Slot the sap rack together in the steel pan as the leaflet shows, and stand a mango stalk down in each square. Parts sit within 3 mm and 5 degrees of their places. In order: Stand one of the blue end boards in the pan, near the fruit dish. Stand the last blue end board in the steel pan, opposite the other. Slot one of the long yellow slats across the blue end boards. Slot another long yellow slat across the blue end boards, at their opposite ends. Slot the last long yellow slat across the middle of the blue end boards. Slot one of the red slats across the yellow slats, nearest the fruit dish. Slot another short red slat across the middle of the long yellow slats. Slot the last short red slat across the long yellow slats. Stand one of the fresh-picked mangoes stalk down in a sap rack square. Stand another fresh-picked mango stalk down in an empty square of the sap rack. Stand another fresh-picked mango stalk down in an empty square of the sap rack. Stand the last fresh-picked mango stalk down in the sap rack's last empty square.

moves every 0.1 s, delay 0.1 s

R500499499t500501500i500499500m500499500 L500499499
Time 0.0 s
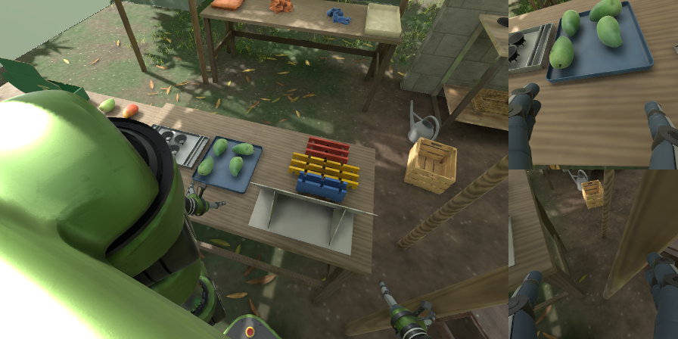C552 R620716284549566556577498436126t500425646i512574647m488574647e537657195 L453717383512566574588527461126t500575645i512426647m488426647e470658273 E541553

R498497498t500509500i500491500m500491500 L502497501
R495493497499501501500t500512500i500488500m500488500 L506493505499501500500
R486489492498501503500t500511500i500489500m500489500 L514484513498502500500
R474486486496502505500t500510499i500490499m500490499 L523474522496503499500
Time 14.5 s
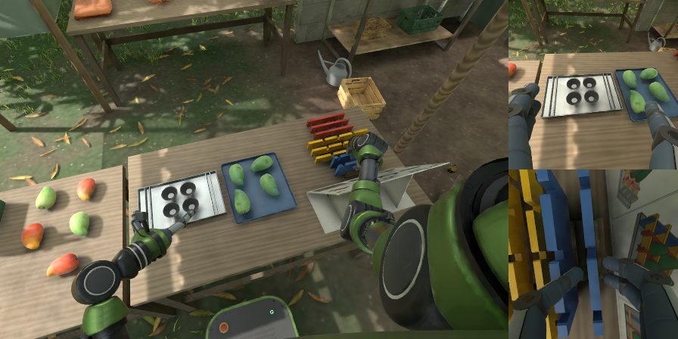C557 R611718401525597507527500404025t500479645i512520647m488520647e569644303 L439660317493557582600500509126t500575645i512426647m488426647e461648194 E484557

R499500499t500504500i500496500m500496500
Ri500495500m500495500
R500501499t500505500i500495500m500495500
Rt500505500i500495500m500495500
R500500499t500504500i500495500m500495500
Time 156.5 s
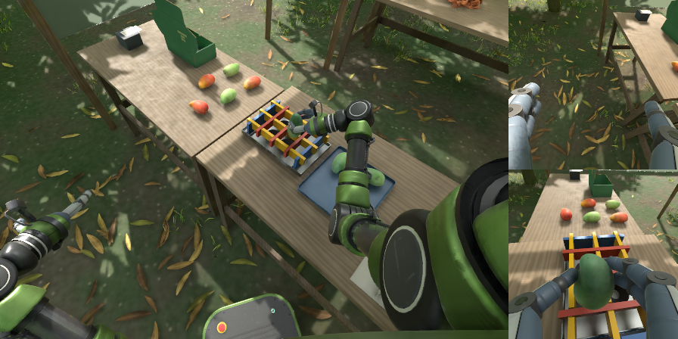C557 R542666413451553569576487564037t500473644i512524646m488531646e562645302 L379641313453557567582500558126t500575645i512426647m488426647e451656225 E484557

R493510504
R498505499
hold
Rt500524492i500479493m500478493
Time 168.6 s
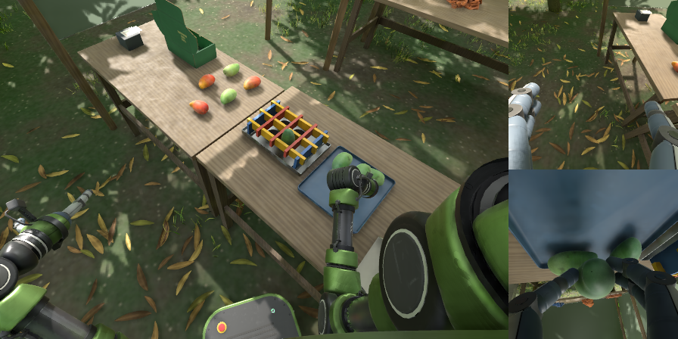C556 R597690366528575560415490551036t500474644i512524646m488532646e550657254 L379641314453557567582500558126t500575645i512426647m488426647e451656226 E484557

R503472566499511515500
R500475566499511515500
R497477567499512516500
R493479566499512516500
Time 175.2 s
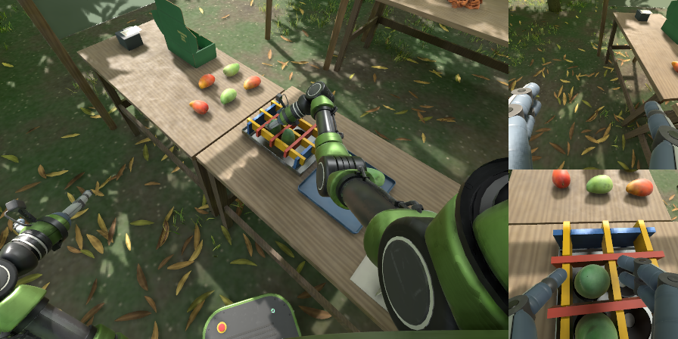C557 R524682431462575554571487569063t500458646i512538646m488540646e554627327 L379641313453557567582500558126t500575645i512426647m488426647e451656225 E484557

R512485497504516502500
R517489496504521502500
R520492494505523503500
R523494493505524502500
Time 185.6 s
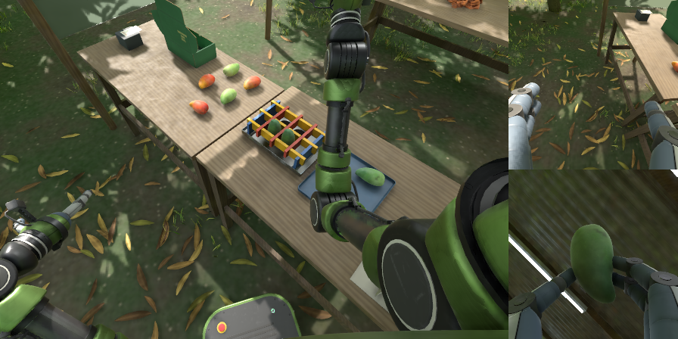C557 R550529402498404528493472404039t500472644i512529646m488526646e551641311 L379641313453557567582500558126t500575645i512426647m488426647e451656225 E484557

hold
hold
hold
R500499498
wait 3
R494496503500504494500
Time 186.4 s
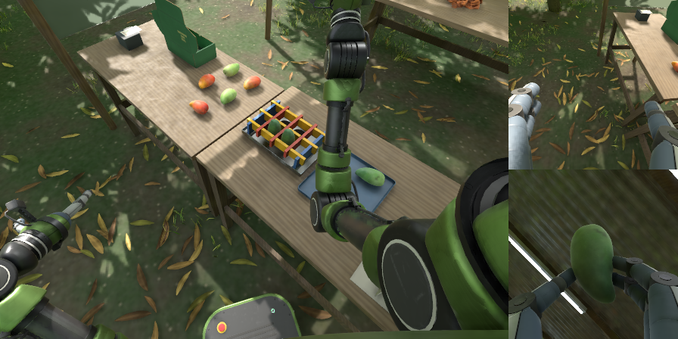C557 R550529402498404529493471404039t500472644i512529646m488526646e551641310 L379641313453557567582500558126t500575645i512426647m488426647e451656225 E484557

R487493508499508487500
R481493514498512482500
R479495518497513480500
R480498521496513480500
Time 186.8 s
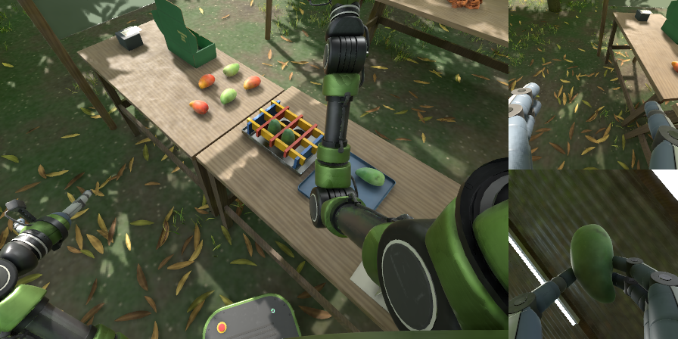C557 R546528405487406531480472406039t500472644i512529646m488526646e550639313 L379641313453557567582500558126t500575645i512426647m488426647e451656225 E484557

R481501523496512480500
R482504524495512480500
R483508526494512480500
R484511528493512480500
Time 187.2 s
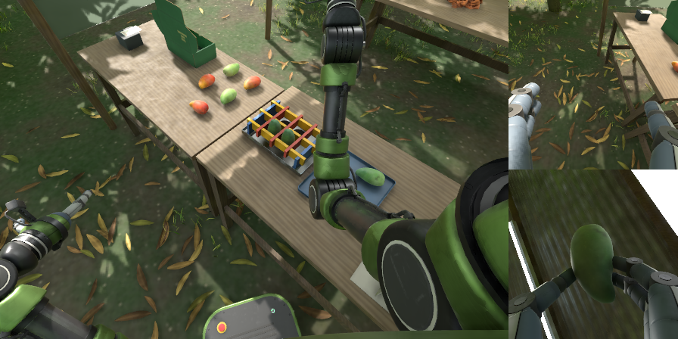C557 R539529414471412539461474412038t500472644i512529646m488526646e550636317 L379641313453557567582500558126t500575645i512426647m488426647e451656225 E484557

R485514529493511480500
R486518531492510480500
R487521532491510480500
R488524532490510480500
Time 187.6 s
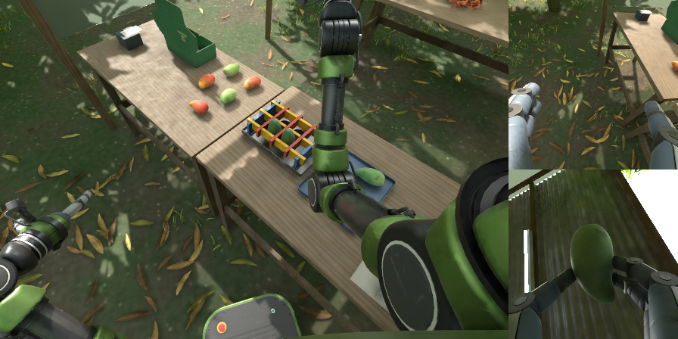C557 R534534423459423549446477419038t500472644i512529646m488526646e549634320 L379641313453557567582500558126t500575645i512426647m488426647e451656225 E484557

R489527532489509480500
R490531532489508481500
R492533531489507481500
R493537531488507481500
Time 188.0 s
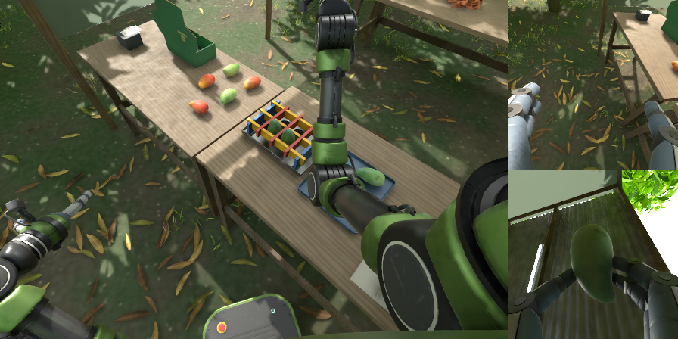C557 R530545436448443564432483429038t500472644i512529646m488526646e549631323 L379641313453557567582500558126t500575645i512426647m488426647e451656225 E484557

R495539530487507480500
R496542529487506480500
R497545527486505481500
R498548525486504481500
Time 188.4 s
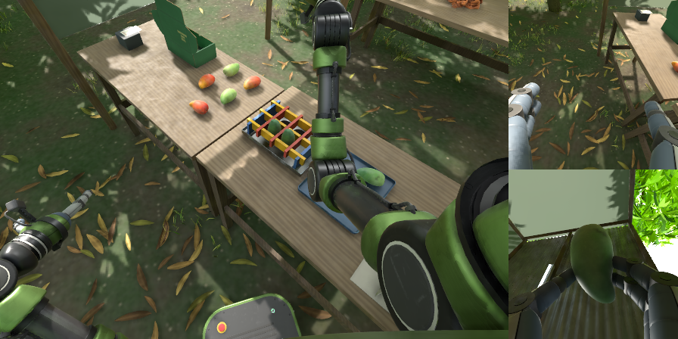C557 R528557446443463573424488436038t500472645i512529646m488526646e549629325 L379641313453557567582500558126t500575645i512426647m488426647e451656225 E484557

R499550523485503481500
R500552521485503481500
R501554519485502482500
R502556516484501483500
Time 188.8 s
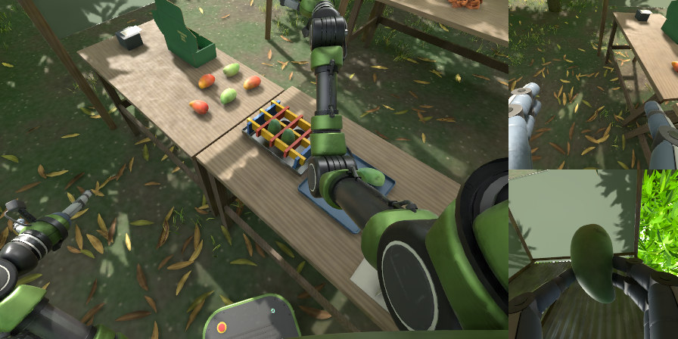C557 R527577456441492580420496441038t500472645i512529646m488526646e549627327 L379641313453557567582500558126t500575645i512426647m488426647e451656225 E484557

R503558513484501483500
R505559510483500483500
R506561507483499483500
R507561503482498483500
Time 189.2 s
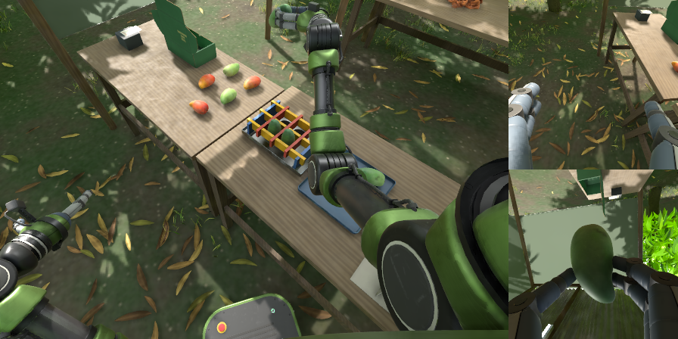C557 R528595460442515580419500442038t500472645i512529646m488526646e549626328 L379641313453557567582500558126t500575645i512426647m488426647e451656225 E484557

R507562500482498484500
R508563497482498485500
R508564494482497485500
R509564490481496486500
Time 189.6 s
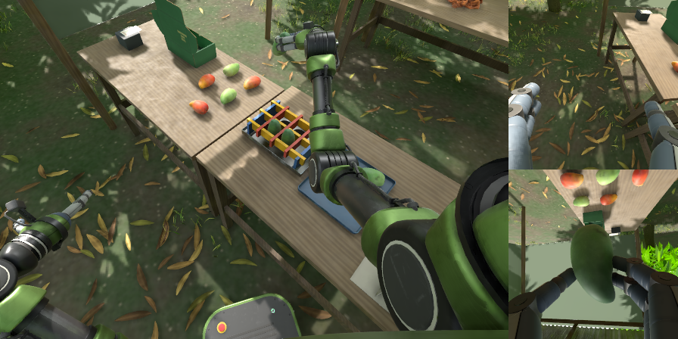C557 R531617461446542573420503439038t500472645i512529646m488526646e549625329 L379641313453557567582500558126t500575645i512426647m488426647e451656225 E484557

R510563487481496486500
R510563483481495487500
R510563480481495488500
R511562477481495489500
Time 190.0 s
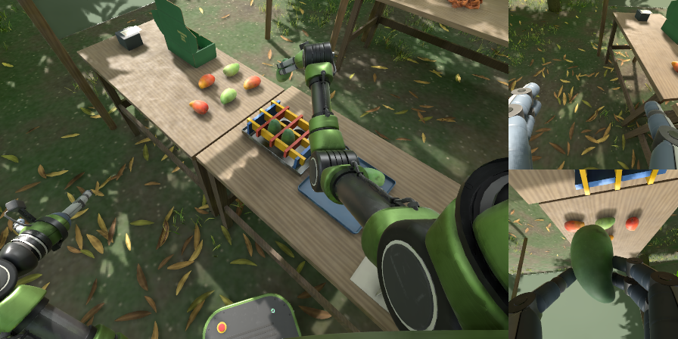C557 R534639458451565559424501435038t500472645i512529646m488526646e550624329 L379641313453557567582500558126t500575645i512426647m488426647e451656225 E484557

R511560475481495490500
R510555475482495491500
R508549476484495492500
R506535482489496495500
